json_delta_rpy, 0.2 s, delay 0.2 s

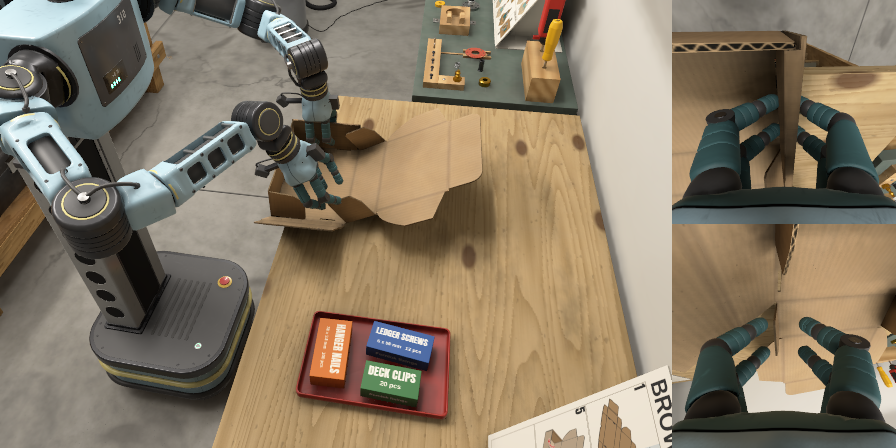R 557 -113 943, 50 20 -85, -12 98 16, 32, tips 18 -24 131, 19 23 131, -19 25 131, -19 -25 131. L 495 130 881, 10 11 -99, -2 99 11, 6, tips 19 10 129, 19 -12 128, -19 -10 128, -19 11 129. Base. Camera 735 -869 1675, -15 67 -73, 98 19 -2

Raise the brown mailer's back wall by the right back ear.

{"right": {"position": {"x": 19.2, "y": 0.5, "z": -6.4}}, "left": {"grip": 0.00}}
